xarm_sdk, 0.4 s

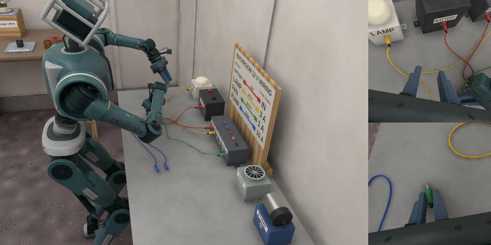R 336 171 15, -20 39 -90, 89 46 0, 14. L 454 270 152, 46 -29 -84, -50 -86 2, 32. Base. Camera 167 -1312 957, 19 81 -56, 98 -21 3
right.set_servo_cartesian([335.9, 171.5, 15.2, -179.9, -25.8, 117.2])
right.set_gripper_position(105)
left.set_servo_cartesian([453.7, 270.3, 152.1, 178.7, -33.0, -29.6])
left.set_gripper_position(251)
base.move(0.0, 0.0, 0.0)

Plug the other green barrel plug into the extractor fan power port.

right.set_servo_cartesian([336.5, 169.4, 19.7, -179.9, -25.8, 117.2])
right.set_gripper_position(4)
